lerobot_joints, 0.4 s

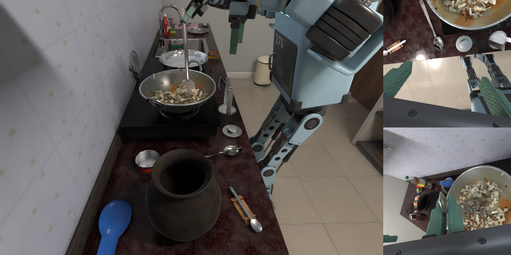R joints 105 29 -76 103 -108 48 -108, 530 35 1269, 53 70 -47, 39 -70 -60, 5. L joints 123 54 -82 113 -66 109 -136, 361 257 1242, 0 1 -100, -35 -93 -1, 108. Torso joints 509. Base. Camera 520 945 1453, -1 -78 -62, -100 2 -1
{"right_j1.pos": 104.7, "right_j2.pos": 29.2, "right_j3.pos": -76.4, "right_j4.pos": 102.8, "right_j5.pos": -108.3, "right_j6.pos": 48.0, "right_j7.pos": -107.6, "right_grip.pos": 5, "left_j1.pos": 122.8, "left_j2.pos": 53.9, "left_j3.pos": -82.2, "left_j4.pos": 113.5, "left_j5.pos": -65.9, "left_j6.pos": 108.7, "left_j7.pos": -136.3, "left_grip.pos": 98, "t1.pos": 509.3, "forward.pos": 0.0, "left.pos": 0.0, "turn_left.pos": 0.0}

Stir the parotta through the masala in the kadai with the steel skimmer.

{"right_j1.pos": 111.7, "right_j2.pos": 19.4, "right_j3.pos": -76.8, "right_j4.pos": 100.8, "right_j5.pos": -105.7, "right_j6.pos": 54.8, "right_j7.pos": -110.2, "right_grip.pos": 0, "left_j1.pos": 122.8, "left_j2.pos": 53.8, "left_j3.pos": -82.2, "left_j4.pos": 113.4, "left_j5.pos": -65.9, "left_j6.pos": 108.7, "left_j7.pos": -136.3, "left_grip.pos": 98, "t1.pos": 509.4, "forward.pos": -0.1, "left.pos": -0.1, "turn_left.pos": 0.0}
